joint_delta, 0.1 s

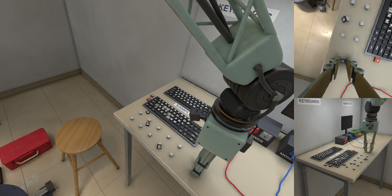R joints 38 64 66 0 50 -138, 812 -613 24, 0 0 -100, 99 17 0, 25. Torso joints 210. Base. Camera 506 -639 495, 56 52 -65, 73 -68 8

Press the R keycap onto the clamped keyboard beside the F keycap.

R500500501499499501488 B500500500
